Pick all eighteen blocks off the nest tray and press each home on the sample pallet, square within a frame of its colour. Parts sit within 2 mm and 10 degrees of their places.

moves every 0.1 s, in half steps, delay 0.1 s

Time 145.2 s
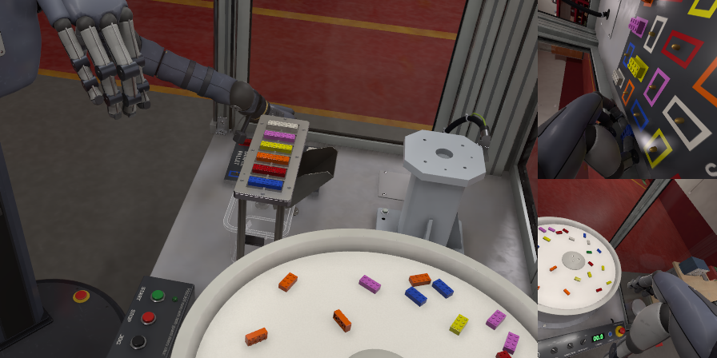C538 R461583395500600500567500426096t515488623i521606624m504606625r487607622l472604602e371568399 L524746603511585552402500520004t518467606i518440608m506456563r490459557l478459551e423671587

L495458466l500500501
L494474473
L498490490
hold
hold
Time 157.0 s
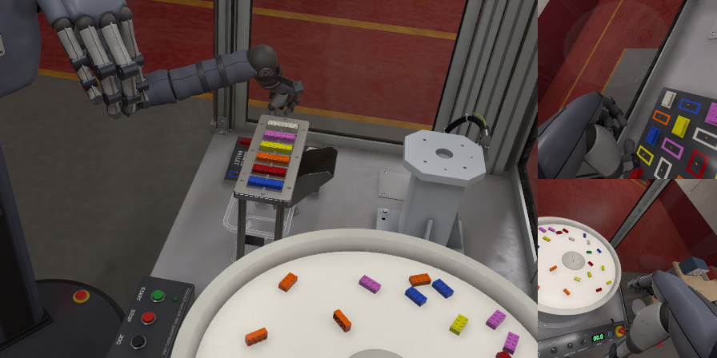C538 R461583395500600500567500426096t515488623i521606624m504606625r487607622l472604602e371568399 L521718588490599502431495427010t517471606i517435608m506456574r490460566l478461559e431685557

L497446479496536499500
L497448476496538499500
L496450475496538499500
L496452472496536499500e495486533
L496452472496536499500e497486533
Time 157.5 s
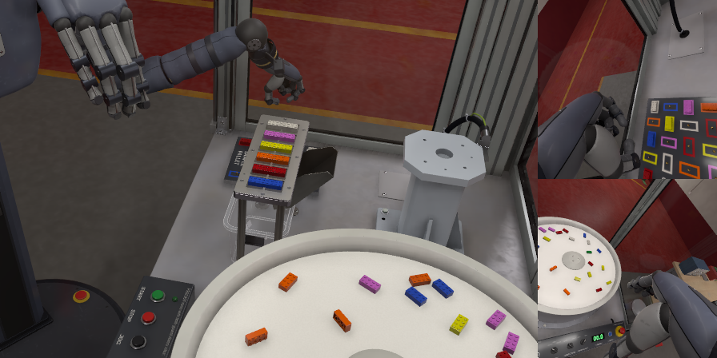C538 R461583395500600500567500426096t515488623i521606624m504606625r487607622l472604602e371568399 L520704582492600502411494455010t517471606i517435608m506456574r490460566l478461559e428684564

L496452472496538499500
L496454469496538499500
L495456466496538499500
L494460465496538499500
L495460466496536499500
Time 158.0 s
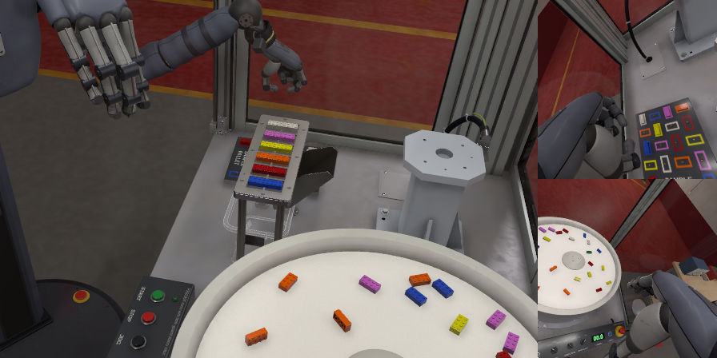C538 R461583395500600500567500426096t515488623i521606624m504606625r487607622l472604602e371568399 L519691573494600502401494489010t517471606i517435608m506456574r490460566l478461559e428680572

L494462465496536499500
L495464463496538499500
L494466462497538500500
L494468462497536500500
L494470462494536500500
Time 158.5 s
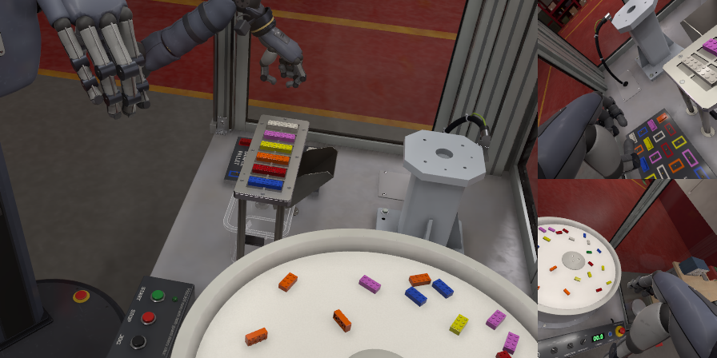C538 R461583395500600500567500426096t515488623i521606624m504606625r487607622l472604602e371568399 L517681564495600501403495524010t517471606i517435608m506456574r490460566l478461559e432677576

L495472461494538500500
L495474461496538499500
L495476461496538499500
L494480462496538499500
L494482462496536499500e515478522
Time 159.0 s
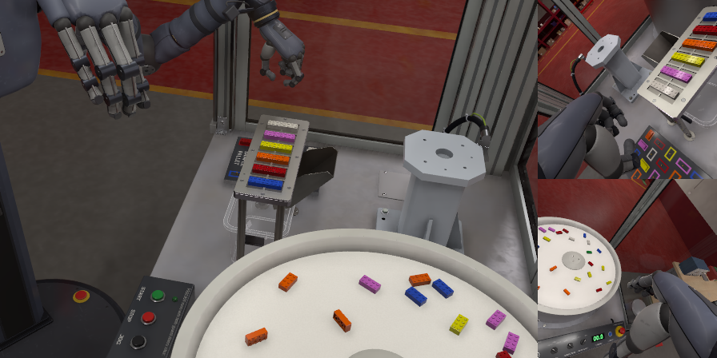C538 R461583395500600500567500426096t515488623i521606624m504606625r487607622l472604602e371568399 L516674553496600499417497556010t517471606i517435608m506456574r490460566l478461559e438673579

L494482462496536499500e516474527
L495484463496538499500e521478516
L495488463496538499500
L495490463496536499500
L497492465494536497500e519480512
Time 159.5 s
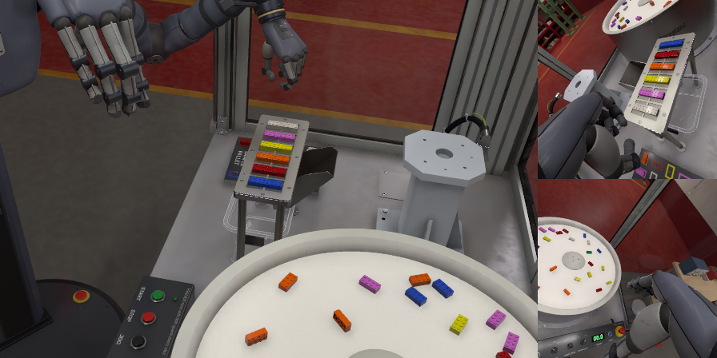C538 R461583395500600500567500426096t515488623i521606624m504606625r487607622l472604602e371568399 L514670543497600497441500581010t517471606i517435608m506456574r490460566l478461559e443668583

L497494468494538497500e518472522
L494498471496538499500e521476516
L496500472496536499500
L497502473497536497500
L499504475496538496500
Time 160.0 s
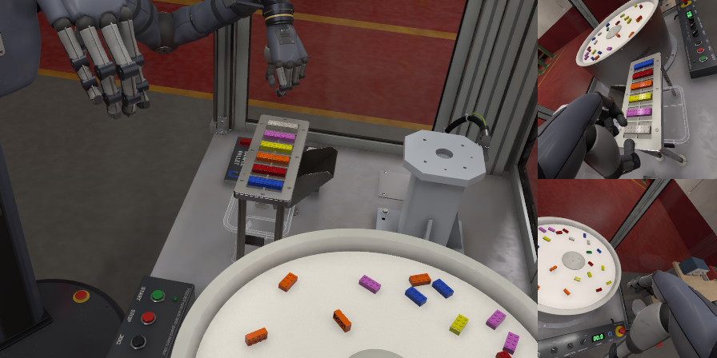C538 R461583395500600500567500426096t515488623i521606624m504606625r487607622l472604602e371568399 L513669534497600495472504596010t517471606i517435608m506456574r490460566l478461559e449662585

L496506478496538496500
L496510483497536497500e520484502
L498514487497536497500e519470515
L500514492497532497500e516472515
L500516497497526497500
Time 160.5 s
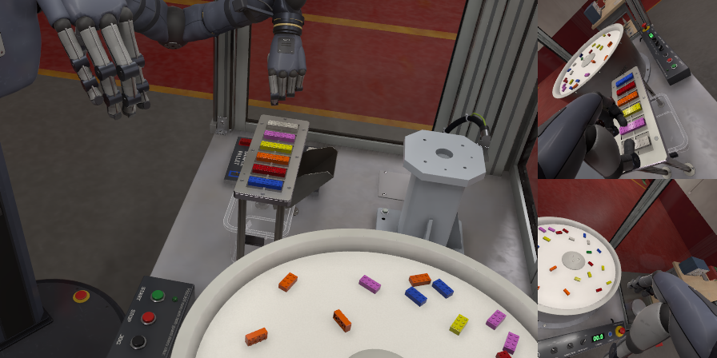C538 R461583395500600500567500426096t515488623i521606624m504606625r487607622l472604602e371568399 L513671529498600493506507600010t517471606i517435608m506456574r490460566l478461559e455658586

L500524497499516499500
L499530499
L500520500
hold
L500500500
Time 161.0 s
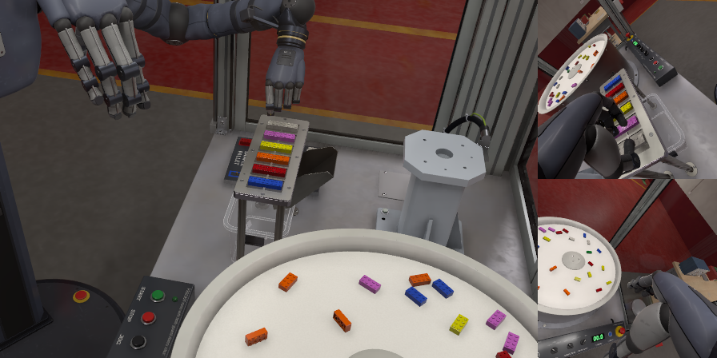C538 R461583395500600500567500426096t515488623i521606624m504606625r487607622l472604602e371568399 L513677528498600492519508598010t517471606i517435608m506456574r490460566l478461559e455657586

hold
L499502499
L497518500
L497536500500498497500
L499540501
L499532501
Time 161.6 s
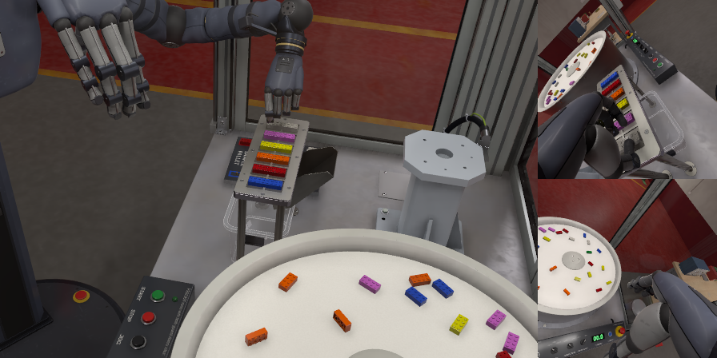C538 R461583395500600500567500426096t515488623i521606624m504606625r487607622l472604602e371568399 L512682528499600492518508598010t517471606i517435608m506456574r490460566l478461559e454659586

L500524500
L500518500
L500510500
hold
hold
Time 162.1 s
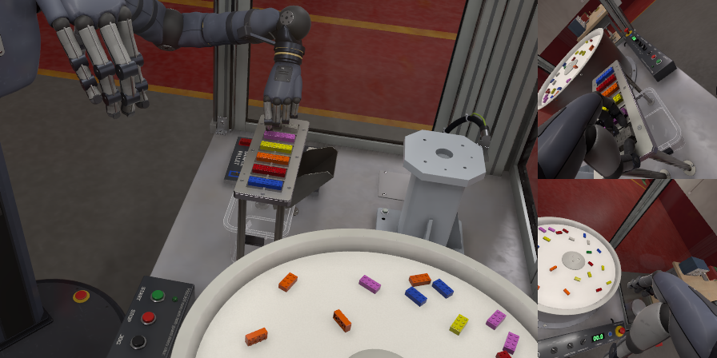C538 R460583395500600500567500426096t515488623i521606624m504606625r487607622l472604602e371568399 L512686528499600491518509598010t517471606i517435607m506456574r490460566l478461559e452660585

hold
Lt500496500i500505500
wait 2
Lt500498500i500499500
hold
Lt501500499i501503499
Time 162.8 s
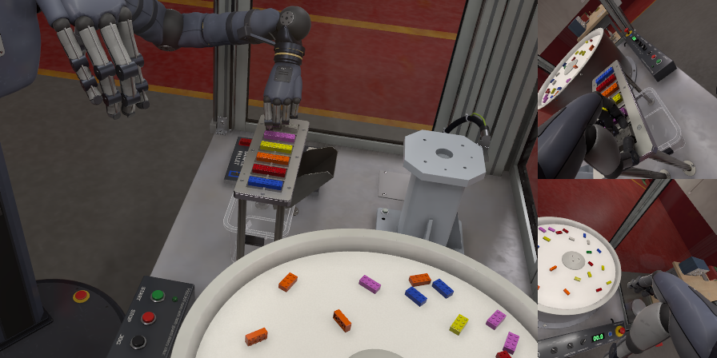C538 R460583395500600500567500426096t515488623i521606624m504606625r487607622l472604602e371568399 L512686528499600491518509598004t517467606i518439607m506457574r490460566l478461559e452661585

Lt501492495i502511495m500500498r500500498l501500498
Lt502484491i503518490m500500497r500500497
Lt502482490i504519489m500500497r500500497l501500497
Lt502480489i504520488m500500497r500500497
Lt502480488m500500497r500500497l500500498
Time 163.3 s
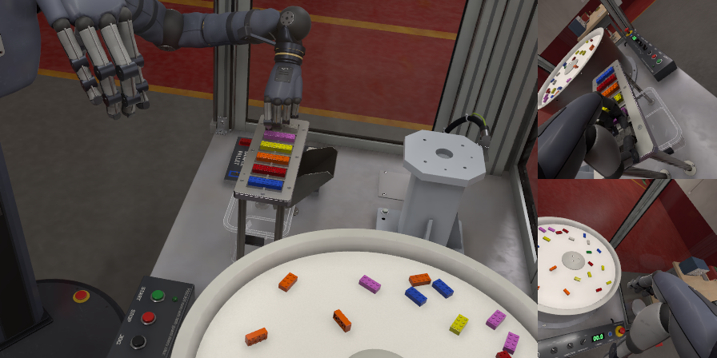C538 R461583395500600500567500426096t515488623i521606624m504606625r487607622l472604602e371568399 L513686528499600491518509598003t518467606i519440607m506456571r490460563l479461557e452661585

L500506500m500500497r500500497l500500498
Li505521487m500500497r500500497l500499498
hold
Lm500500497r500499497l500499498
hold
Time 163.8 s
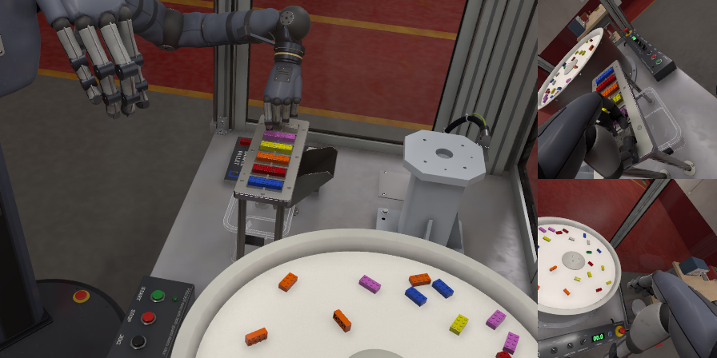C538 R460583395500600500567500426096t515488623i521606624m504606625r487607622l472604602e371568399 L512686528499600491518509598003t517467606i518440608m506456567r490460559l479460554e452661585

hold
Lt503479487m500499498r499499499l500499499
hold
L500506500
L500504500i505520486r500499499l500500499
hold
L500502500
hold
L500500500503500500500
hold
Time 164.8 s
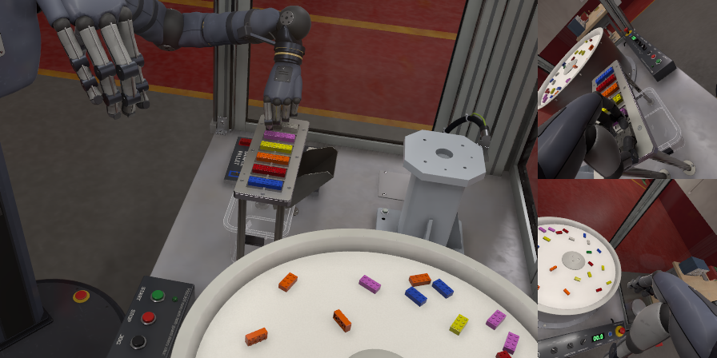C538 R461583395500600500567500426096t515488623i521606624m504606625r487607622l472604602e371568399 L512686528499600492518508598004t517467606i518440608m506455563r490458556l478458551e452660585

L500498500503500500500
L500498500503500500500
L500496500504500498500
L500496500504500498500
hold
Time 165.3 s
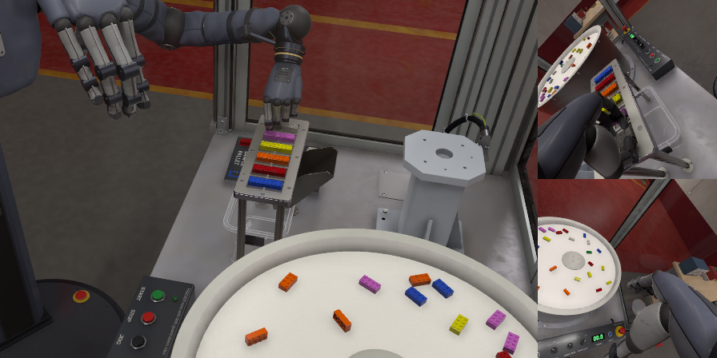C538 R461583395500600500567500426096t515488623i521606624m504606625r487607622l472604602e371568399 L512686528499600495518505598004t518467607i518440608m506455563r490458556l478458551e453660586

L500494500503500500500
L501494499504500498500
L500494497504500498500
hold
L499492499503500500500
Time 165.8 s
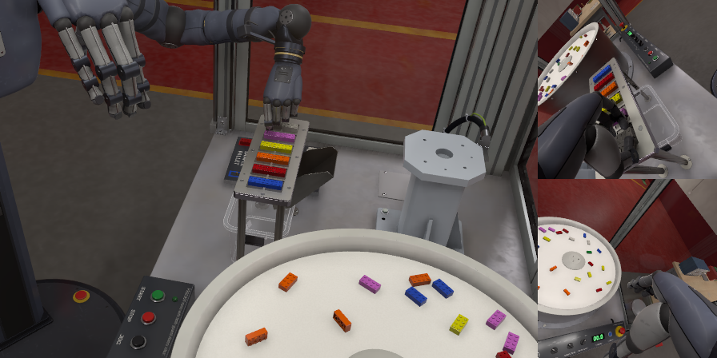C538 R461583395500600500567500426096t515488623i521606624m504606625r487607622l472604602e371568399 L512686528500600498519502598003t518467607i518441608m506455563r490458556l478458551e453659586

hold
L499492499
L499490499501500499500
hold
L499488499501500499500
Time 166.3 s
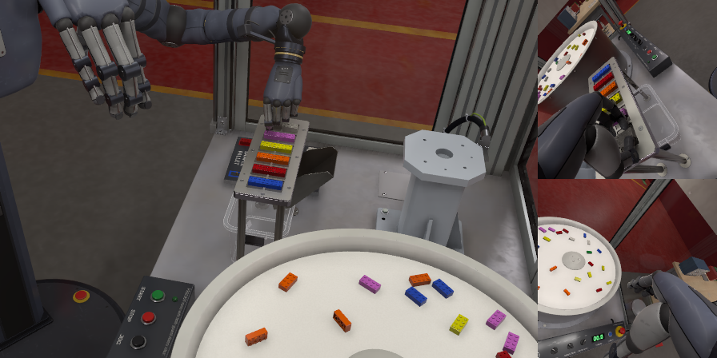C538 R461583395500600500567500426096t515488623i521606624m504606625r487607622l472604602e371568399 L512685528500600499519501598004t518467607i518441608m506455563r490458556l478458551e454658586

L499488499
L499486499t502476484i505522485r500499500
L499486499
L500484497
L503484497501500501500t502476483i505522482
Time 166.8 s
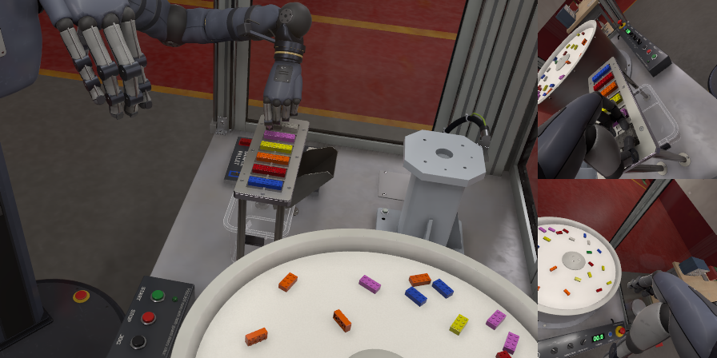C538 R461583395500600500567500426096t515488623i521606624m504606625r487607622l472604602e371568399 L512685528500600500519500598003t518466608i518441610m506455563r490457556l478458551e454658586

L501490499
L493500502497498497500
hold
L500488497501500501500
hold
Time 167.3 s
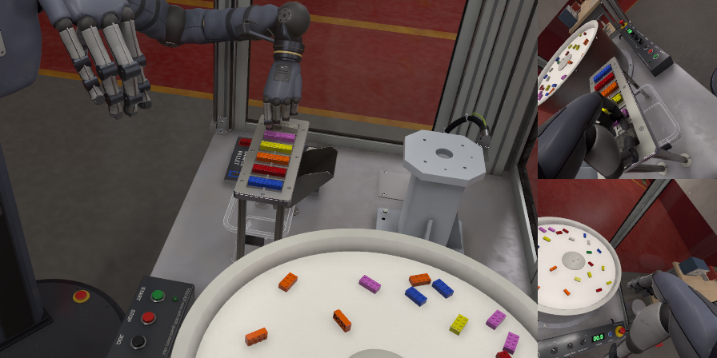C538 R461583395500600500567500426096t515488623i521606624m504606625r487607622l472604602e371568399 L512685528501600499518501598003t518466608i518441610m506455563r490457556l478458551e453658586

L494500500499500499500
L493498502
L500486497503500503500
L500488497
L493500502497500497500
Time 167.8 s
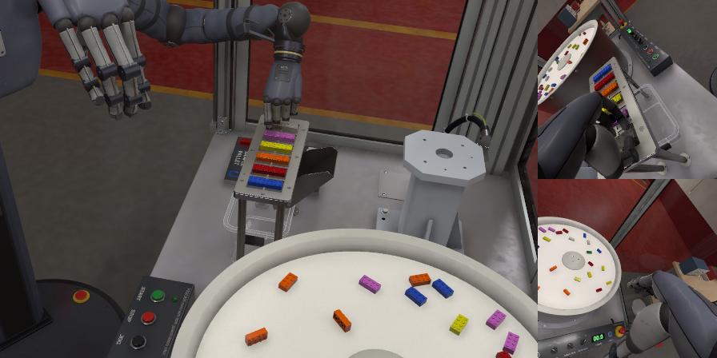C538 R461583395500600500567500426096t515488623i521606624m504606625r487607622l472604602e371568399 L512685528500600501518499598003t518466609i518441610m506455563r490457556l478458551e454658586

L493498502
L500484497504500501500
L500486497
L494498500499500499500
hold
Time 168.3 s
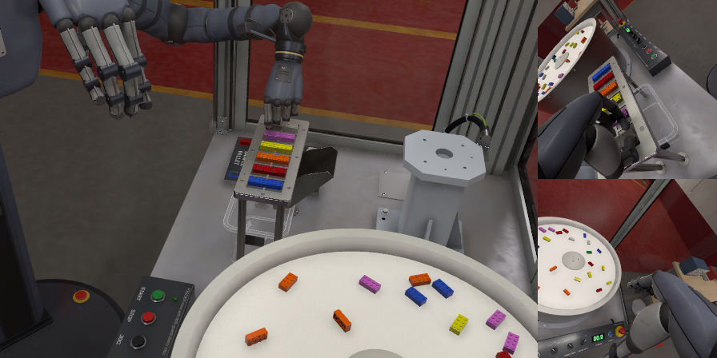C538 R461584395500600500567500426096t515488623i521606624m504606625r487607622l472604602e371568399 L512685528499600502518498598003t518466609i519441610m506455563r490457556l478458551e455658586

L500484497501502501500
hold
L493498502497500497500
L493498502
L500484497501500501500
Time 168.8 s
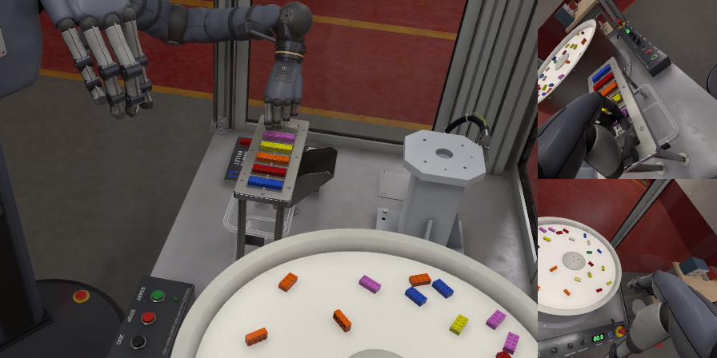C538 R461583395500600500567500426096t515488623i521606624m504606625r487607622l472604602e371568399 L512685528501600500519500598003t518466608i518441610m506455563r490457556l478458551e454658586

hold
L494498500499500499500
hold
L500484497503500500500
hold
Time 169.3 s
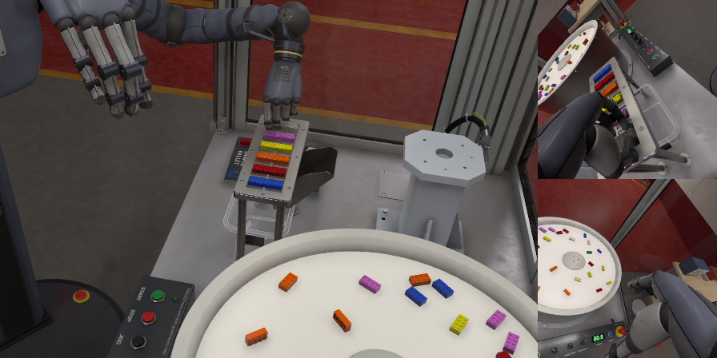C538 R461583395500600500567500426096t515488623i521606624m504606625r487607622l472604602e371568399 L512685528501600500518500598003t518466608i518441610m506455563r490457556l478458551e453658586

L493498502497500500500
L493498502
L500484497503500500500
hold
L494498500497500497500
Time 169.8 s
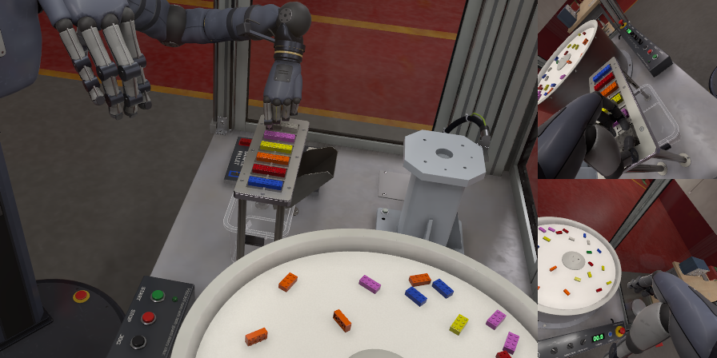C538 R461583395500600500567500426096t515488623i521606624m504606625r487607622l472604602e371568399 L512685528500600501518499598003t518466609i518441610m506455563r490457556l478458551e454658586

L493498502496500499500
L500484497503500503500
hold
L494498500497500497500
hold
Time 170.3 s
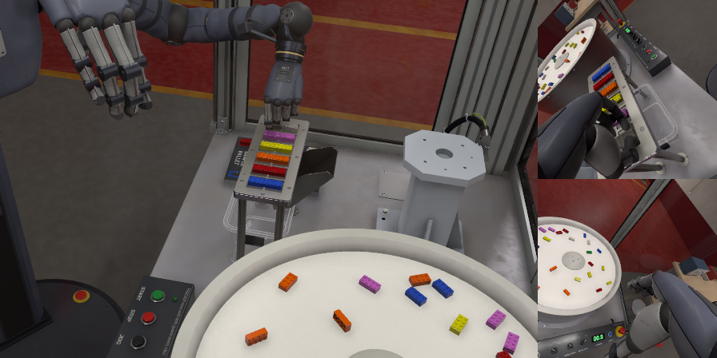C538 R461584395500600500567500426096t515488623i521606624m504606625r487607622l472604602e371568399 L512685528499600502518499598003t518466609i519441610m506455563r490457556l478458551e455657586

L500484497503500500500
L504480496
L500488497
L499490499497500497500
hold
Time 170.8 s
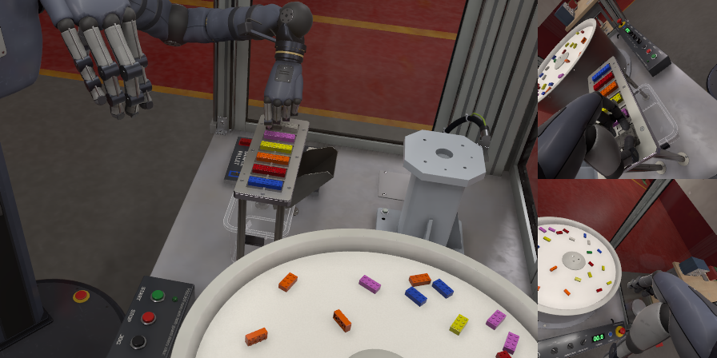C538 R461583395500600500567500426096t515488623i521606624m504606625r487607622l472604602e371568399 L512685528500600501518499598003t518466609i519441610m506455563r490457556l478458551e454658586

hold
L499492499
hold
L496496499
L493504502497500500500
L494498500
L501484496504500501500
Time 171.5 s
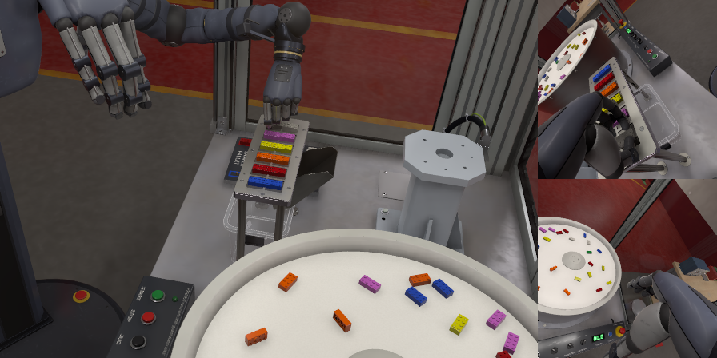C538 R461583395500600500567500426096t515488623i521606624m504606625r487607622l472604602e371568399 L512685528501600499518501598003t518466608i518441610m506455563r490457556l478458551e454658586

hold
L494498500499500499500
hold
L500484497501500501500
hold
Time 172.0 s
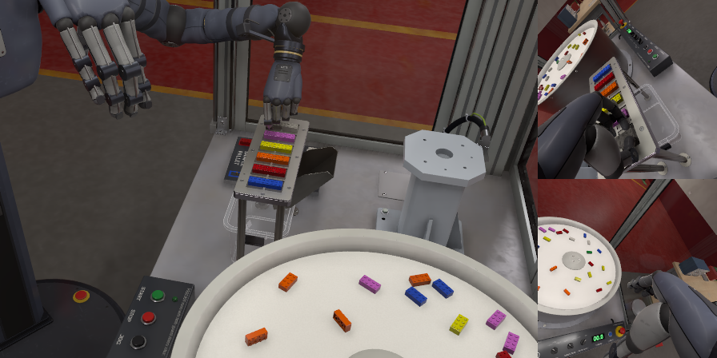C538 R461583395500600500567500426096t515488623i521606624m504606625r487607622l472604602e371568399 L512685528501600500518500598003t518466608i518441610m506455563r490457556l478458551e454658586

L494498500497500497500
hold
L500484497504500501500
hold
L494500500496500499500
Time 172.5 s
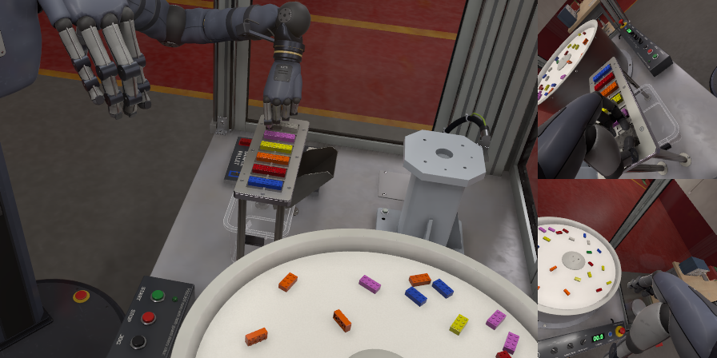C538 R461583395500600500567500426096t515488623i521606624m504606625r487607622l472604602e371568399 L512685528500600501518499598003t518466609i518441610m506455563r490457556l478458551e454658586

L493498502494500497500
L500484497503500500500
hold
L494498500499500499500
hold
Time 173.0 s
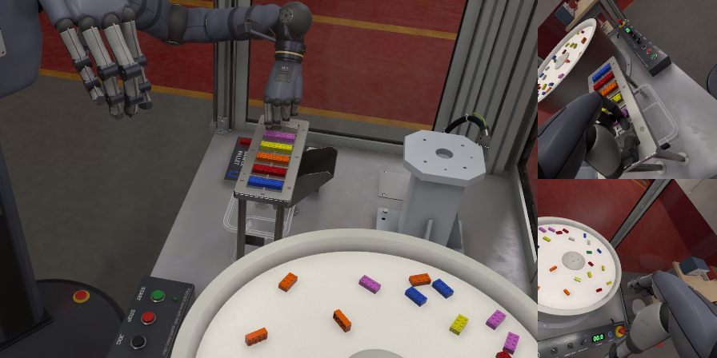C538 R461584395500600500567500426096t515488623i521606624m504606625r487607622l472604602e371568399 L512685528499600502518499598003t518466609i519441610m506455563r490457556l478458551e454658586

L500484497501500501500
hold
L494498500497500497500
hold
L500484497503500500500
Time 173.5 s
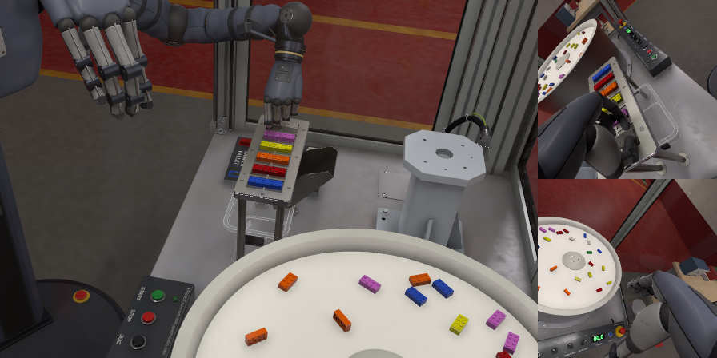C538 R461583395500600500567500426096t515488623i521606624m504606625r487607622l472604602e371568399 L512685528500600500518500598003t518466609i518441610m506455563r490457556l478458551e454658586

hold
L494500500497500500500
L494498500
L500484497503500500500
L500484497504502501500
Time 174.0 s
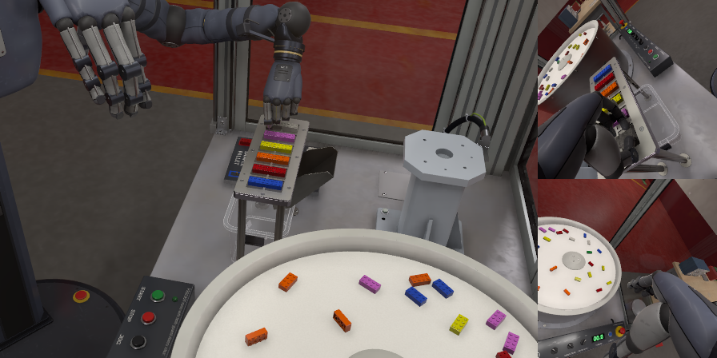C538 R461583395500600500567500426096t515488623i521606624m504606625r487607622l472604602e371568399 L512685528500600499518501598003t518466608i518441610m506455563r490457556l478458551e454658586

L494498500499502499500
hold
L500484497503500500500
hold
L494500500496500499500
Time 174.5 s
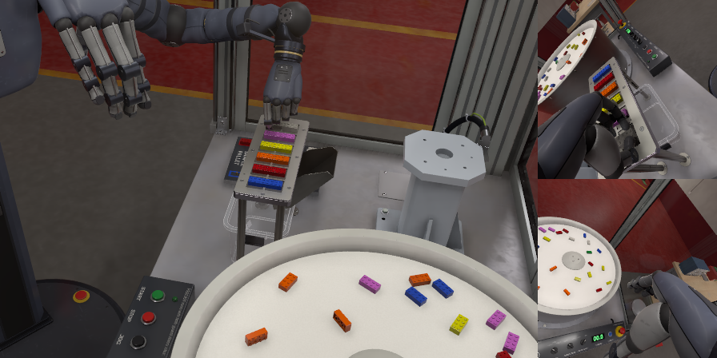C538 R461583395500600500567500426096t515488623i521606624m504606625r487607622l472604602e371568399 L512685528500600501519499598003t518466609i518441610m506455563r490457556l478458551e454658586

L493498502
L500484497503500500500
hold
L494498500499500499500
hold
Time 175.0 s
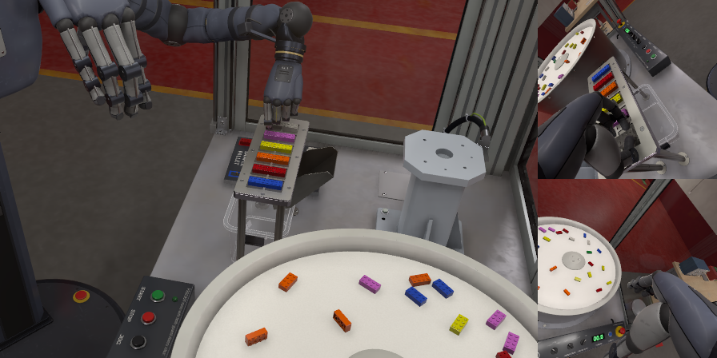C538 R461584395500600500567500426096t515488623i521606624m504606625r487607622l472604602e371568399 L512685528500600502519499598003t518466609i519441610m506455563r490457556l478458551e455658586

L500484497501500501500
hold
L494498500497500497500
hold
L500484497503500500500
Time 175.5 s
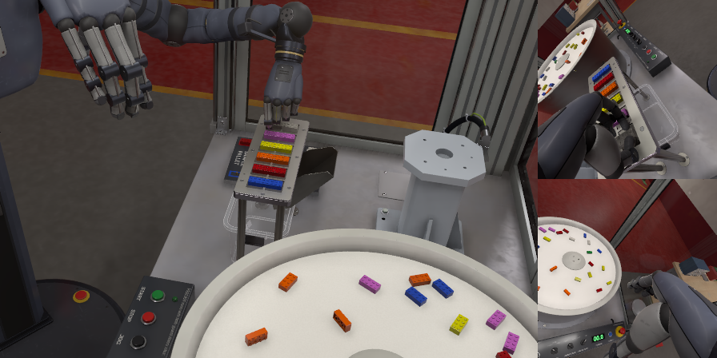C538 R461583395500600500567500426096t515488623i521606624m504606625r487607622l472604602e371568399 L512685528500600500519500598003t518466608i518441610m506455563r490457556l478458551e454658586

hold
L494500500497500500500
L494498500
L500484497503500500500
hold
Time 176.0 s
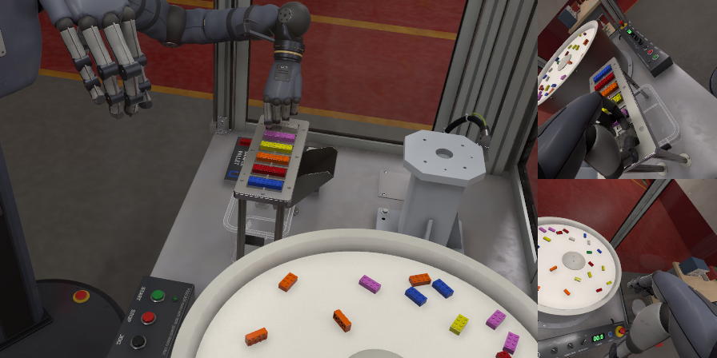C538 R461583395500600500567500426096t515488623i521606624m504606625r487607622l472604602e371568399 L512685528500600499518501598003t518466608i518441610m506455563r490457556l478458551e454658586

L494498500499500499500
hold
L500484497501500501500
hold
L494498500497500497500
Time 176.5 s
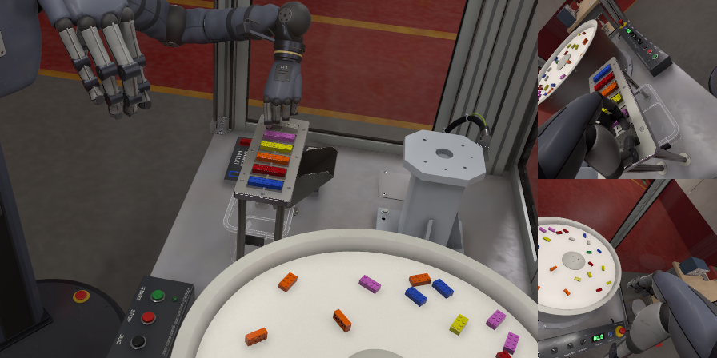C538 R461583395500600500567500426096t515488623i521606624m504606625r487607622l472604602e371568399 L512684528500600501518499598003t518466609i518441610m506455563r490457556l478458551e454658586

hold
L500484497503500500500
hold
L494498500499500499500
hold
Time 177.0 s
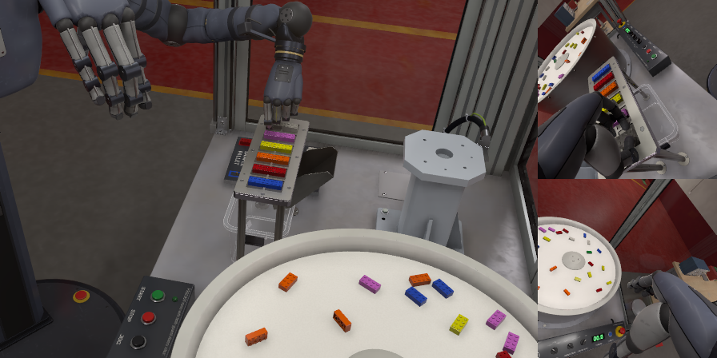C538 R461584395500600500567500426096t515488623i521606624m504606625r487607622l472604602e371568399 L512684528500600501519499598003t518466609i519441610m506455563r490457556l478458551e454658586

L500484497501500501500
hold
L494500500497500497500
L494498500497500497500
L500484497504500501500
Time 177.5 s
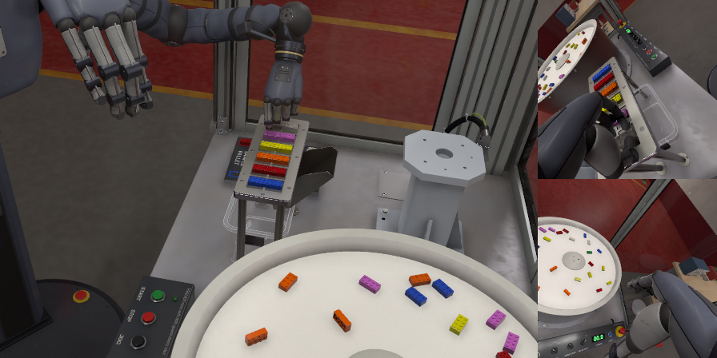C538 R461583395500600500567500426096t515488623i521606624m504606625r487607622l472604602e371568399 L512685528500600500518500598003t518466608i518441610m506455563r490457556l478458551e454658586

hold
L494498500497500497500
hold
L500484497501500501500
hold
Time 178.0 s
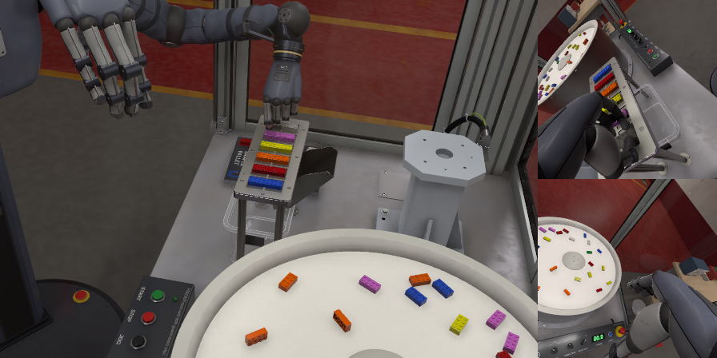C538 R461583395500600500567500426096t515488623i521606624m504606625r487607622l472604602e371568399 L512685528501600500518500598003t518466608i518441610m506455563r490457556l478458551e453659586

L494498500499500499500
hold
L500484497503500500500
hold
L494498500496500499500
